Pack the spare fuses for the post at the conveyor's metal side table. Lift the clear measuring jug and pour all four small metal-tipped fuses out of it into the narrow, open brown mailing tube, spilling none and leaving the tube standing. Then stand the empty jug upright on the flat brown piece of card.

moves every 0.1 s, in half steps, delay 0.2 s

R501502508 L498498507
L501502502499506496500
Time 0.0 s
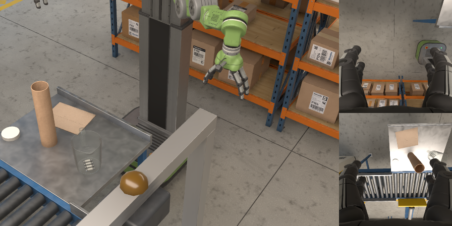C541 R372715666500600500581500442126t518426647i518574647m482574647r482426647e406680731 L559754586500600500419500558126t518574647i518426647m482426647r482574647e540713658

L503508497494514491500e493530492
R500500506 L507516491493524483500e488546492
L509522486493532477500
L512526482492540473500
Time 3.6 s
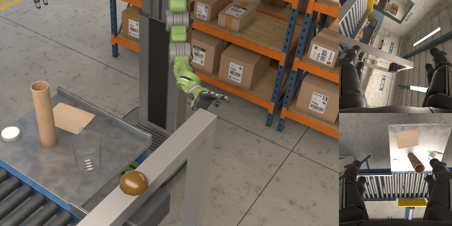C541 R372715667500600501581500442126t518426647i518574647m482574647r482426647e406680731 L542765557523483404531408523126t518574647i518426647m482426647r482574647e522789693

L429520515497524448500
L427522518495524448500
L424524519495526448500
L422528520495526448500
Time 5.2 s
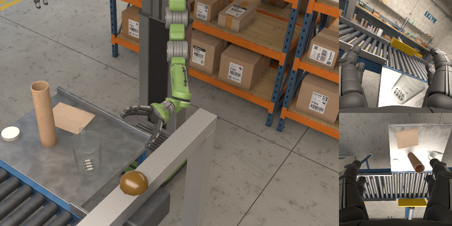C541 R372715667500600500581500442126t518426647i518574647m482574647r482426647e406680731 L477801577430502429435458563126t518574647i518426647m482426647r482574647e519792699

L454560535488532453500
L459558533490530457500
L468550528492526462500
L478538521492522469500
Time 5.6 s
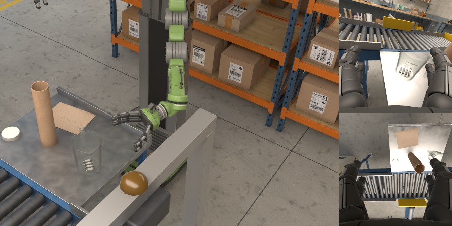C541 R372715667500600500581500442126t518426647i518574647m482574647r482426647e406680731 L467815585419522445442486580126t518574647i518426647m482426647r482574647e518792696

L485526517494516479500
L492514512497510488500
L497504508500504494500
L499498503499500498500
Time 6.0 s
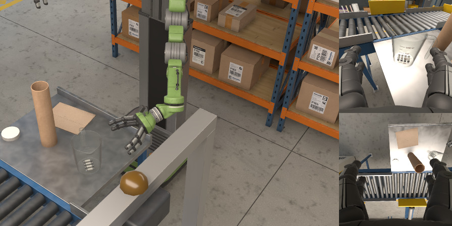C541 R372715666500600500581500442126t518426647i518574647m482574647r482426647e406680731 L463822588418533454451499587126t518574647i518426647m482426647r482574647e517791694

hold
hold
L494508502
L482526498
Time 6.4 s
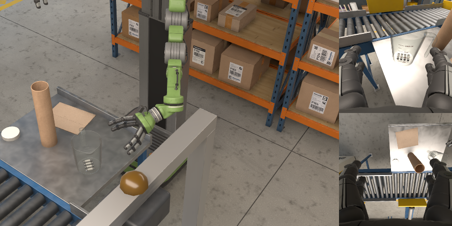C541 R372715667500600500581500442126t518426647i518574647m482574647r482426647e406679731 L463822588418534454451500587126t518574647i518426647m482426647r482574647e517791694

L466544496
L454554492
L444554490
L435546487
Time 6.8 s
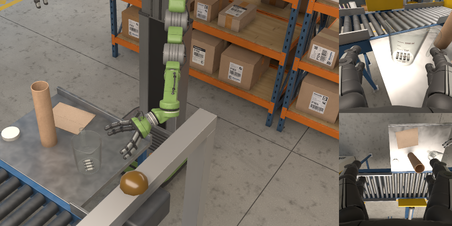C541 R372715667500600500581500442126t518426647i518574647m482574647r482426647e406680731 L458829587418534455452500587126t518574647i518426647m482426647r482574647e516791692

L433536488
L434524489
L438516490
L444508490
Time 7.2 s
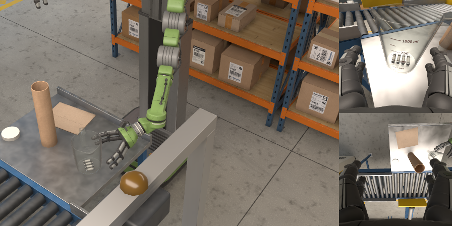C541 R372715666500600500581500442126t518426647i518574647m482574647r482426647e406679731 L442840584418534455452500588126t518574647i518426647m482426647r482574647e508789683

L457504493
L469502497
L483500500
hold
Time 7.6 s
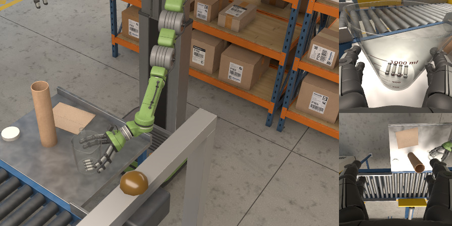C541 R372715666500600500581500442126t518426647i518574647m482574647r482426647e406679731 L432842582418534454451500587126t518574647i518426647m482426647r482574647e502785677

L500496504
hold
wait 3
L500494506
hold
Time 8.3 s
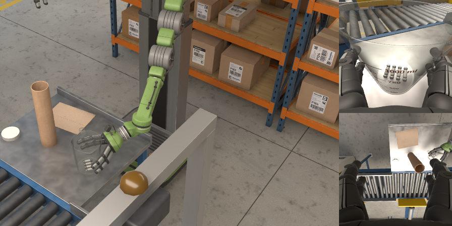C541 R372715666500600500581500442126t518426647i518574647m482574647r482426647e406679731 L431842581418534454451500587126t518574647i518426647m482426647r482574647e502785676

hold
hold
hold
L501496504t500495500i500505500m500505500r500495500
hold
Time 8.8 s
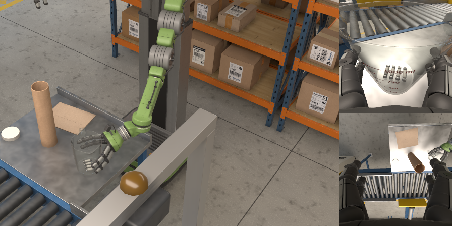C541 R372715666500600500581500442126t518426647i518574647m482574647r482426647e406679731 L431841582418534454451500587126t518574647i518426647m482426647r482574647e502785677

Lt500496500i500505500m500505500r500495500
Lt500497500i500504500m500504500r500496500
Lt500497500i500505500m500505500r500495500
Lt500497500i500504500m500504500r500496500
Lt500497500i500499500m500504500r500496500
Lt500497500m500504500r500496500
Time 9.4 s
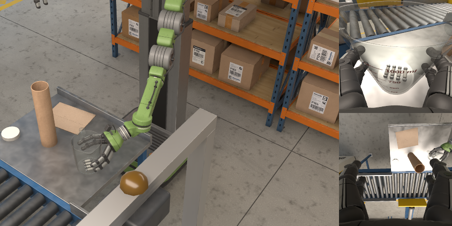C541 R372715666500600500581500442126t518426647i518574647m482574647r482426647e406679731 L431841582418534454451500587114t518566647i518435647m482437647r482564647e502785677

Lt500502500m500504500r500496500
Lm500504500r500496500
Lt500496501i500507502m500505501r500495501
Lt500485502i500520503m500518502r500482502
Lt500477502i500533503m500531501r500468501
Lt500477502i500536502m500535500r500464500
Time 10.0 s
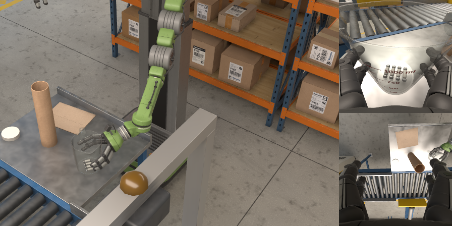C541 R372715666500600500581500442126t518426647i518574647m482574647r482426647e406679731 L431841582418534454451500587114t518564647i518434647m482440647r482561647e502785677

L500490506t500478501m500535499
L500478506
L497460510i500536501m500536499
L495444519
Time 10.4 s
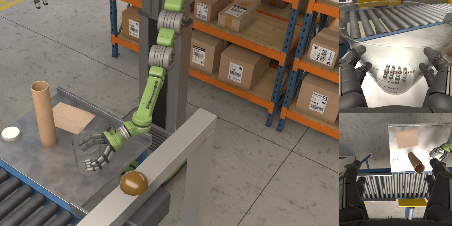C541 R372715666500600500581500442126t518426647i518574647m482574647r482426647e406679731 L431841582418534454451500587110t518561647i518435647m482441647r482559647e502786679

L491432531
L487424544503504501500
L482422554508508503500e504486537
L479424562517512506500
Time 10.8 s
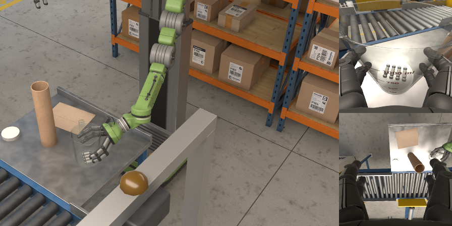C541 R372715666500600501581500442126t518426647i518574647m482574647r482426647e406679731 L430829586418534454451500587110t518561647i518436647m482441647r482559647e504788688

L478426564525516509500
L479432562529518508500
L478434560531518507500
L477434561531520507500
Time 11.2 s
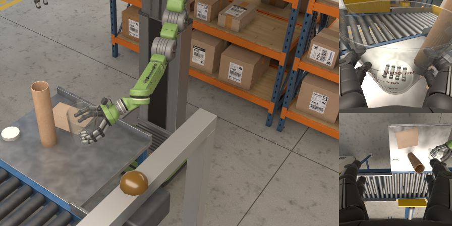C541 R372715667500600500581500442126t518426647i518574647m482574647r482426647e406679731 L426814599413536467460485590110t518561647i518436647m482441647r482559647e505783694

L474436564531520507500
L472436565532520505500
L469436564531520503500
L466434563531520503500
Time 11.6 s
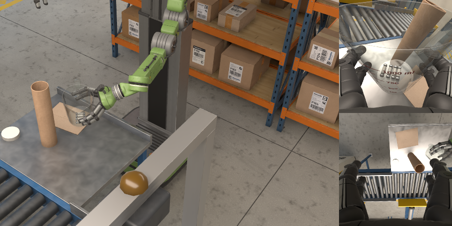C541 R372715666500600501581500442126t518426647i518574647m482574647r482426647e406679731 L421802611409538484471466589110t518561647i518436647m482441647r482559647e504779694

L463436564530520501500
L458436564530520501500
L454438563532520500500
L450438565532520498500
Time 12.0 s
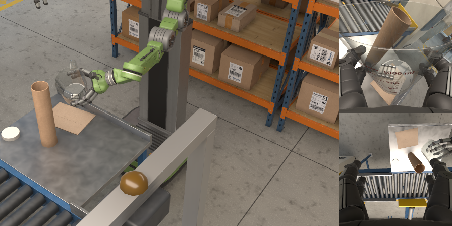C541 R372715667500600500581500442126t518426647i518574647m482574647r482426647e406679731 L413787626408538508484443581110t518561647i518436647m482441647r482559647e500770693

L448442563531518497500
L446444560533514496500e464474484
L448452555533510496500e464482486
L453462544529506497500
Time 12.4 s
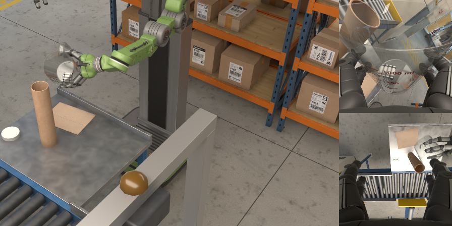C541 R372715666500600500581500442126t518426647i518574647m482574647r482426647e406679731 L404776639410536526491428569110t518561647i518436647m482441647r482559647e495763691

L460476531523502498500
L473488513516500498500
L486496503508500499500
Le492504490
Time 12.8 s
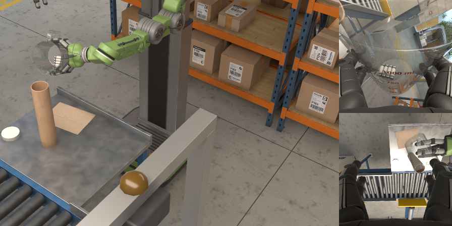C541 R372715667500600500581500442126t518426647i518574647m482574647r482426647e406679731 L393768648413531538492414551110t518561647i518436647m482441647r482559647e488759689

L501498502
hold
hold
hold
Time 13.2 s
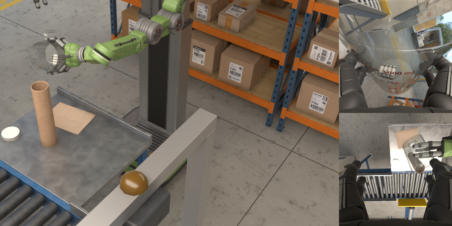C541 R372715666500600500581500442126t518426647i518574647m482574647r482426647e406679731 L391768648413531539491413549110t518561647i518435647m482441647r482559647e488760688

hold
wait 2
L502494499508500499500
L501488497516500498500e490494480
L498488494524502495500e488496475
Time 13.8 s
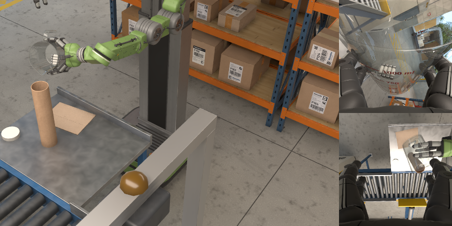C541 R372715667500600500581500442126t518426647i518574647m482574647r482426647e406679731 L391768648413530540491412547110t518561647i518435647m482441647r482559647e488759688

L497490493528502494500e484496470
L497494488530500495500e486494469
L496496484530500495500e486494469
L498494484528500495500e486492469
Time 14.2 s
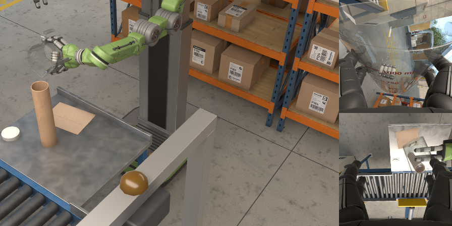C541 R372715666500600500581500442126t518426647i518574647m482574647r482426647e406679731 L391766646415525546488405529110t518561647i518435647m482441647r482559647e485759682

L499490486526500494500e488486470
L499490487522500496500e490488474
L498488490520498496500e491492478
L499488492518498497500i500536502m500535499r500467499e493490481
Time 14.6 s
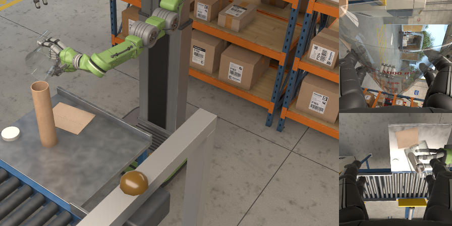C541 R372715666500600500581500442126t518426647i518574647m482574647r482426647e406679731 L390765642416519551484402509110t518561647i518435647m482441647r482559647e483757677

L500488494514500497500e493486481
L500492496512500497500e493488483
L500492496512500497500e494490485
L500492496512500497500e494492485
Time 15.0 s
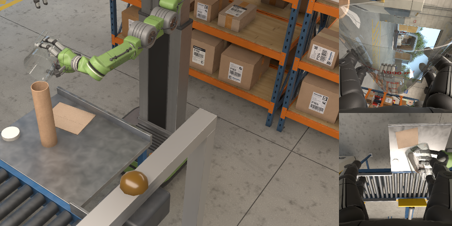C541 R372715666500600500581500442126t518426647i518574647m482574647r482426647e406679731 L389763640416515553481402498110t518561647i518435647m482441647r482558647e482755674

L500490494512500497500e494492485
L500492494512498497500e494492485
L500490496513500499500e494490485
L502490495513500499500e494490485
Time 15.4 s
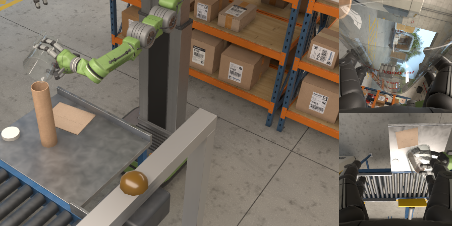C541 R372715666500600500581500442126t518426647i518574647m482574647r482426647e406680731 L389762638416511554479403488109t518561647i518435647m482441647r482558647e481754671

L502490495512500497500e494490485
L500490496510500498500
L500492496510500498500
L500492496512500497500
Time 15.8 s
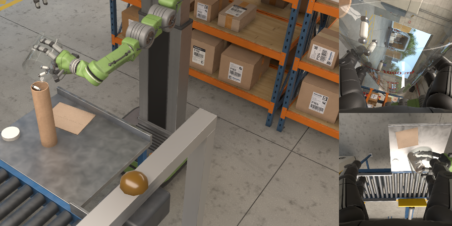C541 R372715666500600500581500442126t518426647i518574647m482574647r482426647e406680731 L389760636417507555478405480109t518561647i518435647m482441647r482558647e480753669

L500492496512500497500e492482486
L500492494512498497500e492486486
L500492494512498497500e492484486
L501492497510500498500e492484486
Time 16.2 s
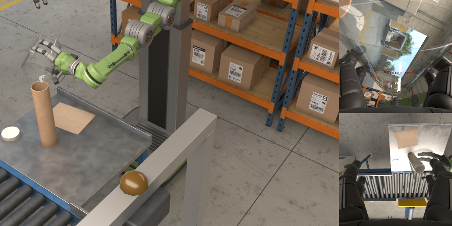C541 R372715666500600500581500442126t518426647i518574647m482574647r482426647e406680731 L388759633417504555476407471109t518561647i518435647m482441647r482558647e479750666

L503494501506500498500e494488490
L501496504504500499500e495492493
hold
hold
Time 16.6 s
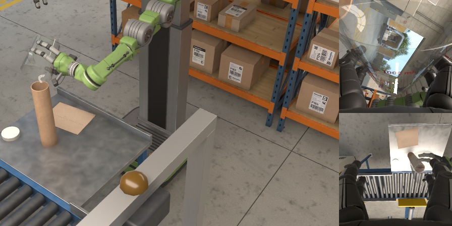C541 R372715666500600500581500442126t518426647i518574647m482574647r482426647e406680731 L388758632417502555475410465109t518561647i518435647m482441647r482558647e478748665

hold
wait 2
L506496509
hold
L504496509
